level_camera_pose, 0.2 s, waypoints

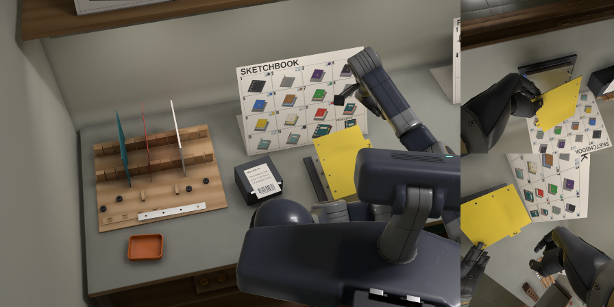R 377 1132 1057, 61 75 -24, -29 50 81, 9, tips 15 30 124, 15 64 126, 6 44 74, -10 40 66, -21 39 60. L 375 1306 951, -64 6 77, -11 -99 -2, 0, tips 18 -45 122, 22 -56 124, 3 -53 124, -10 -40 66, -22 -39 59. Base. Camera 1422, -3 77 63, 100 4 0
R594783514561575476471550581009t500500500i500500500m500500500r500500500l500500500 L594826488436506577489401498000t500500500i500500500m500500500r500500500l500500500 B500500500

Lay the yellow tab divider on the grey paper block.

R594783514561575476470550581009m500500499r500500499 L594831489437515576489401511000t504474485i498514494m501510494l500500499
